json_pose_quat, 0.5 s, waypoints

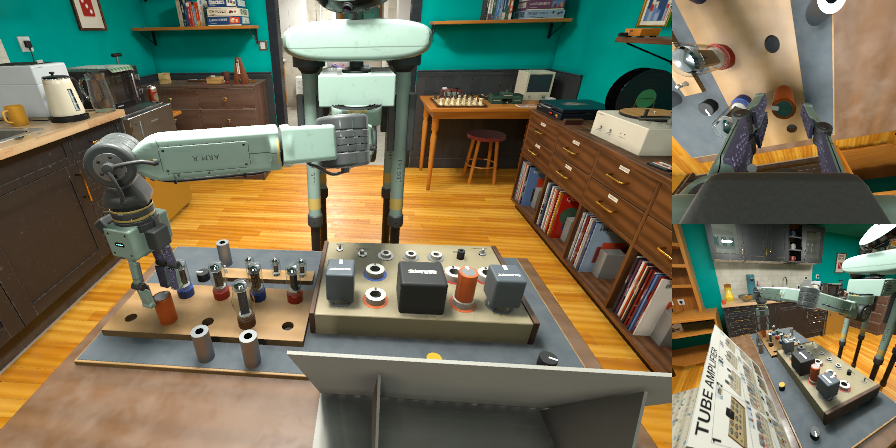R 703 -366 103, 0 0 -100, 96 -27 0, 44. Base. Camera 1203 -13 514, -88 -4 -48, -4 100 -2
{"arm": {"position": [0.703, -0.366, 0.103], "rotation": [0.000, 0.797, 0.603, 0.000], "gripper": 0.044}, "base": [0.000, 0.000, 0.000]}

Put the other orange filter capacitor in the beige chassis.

{"arm": {"position": [0.703, -0.366, 0.068], "rotation": [0.000, 0.795, 0.607, 0.000], "gripper": 0.004}}
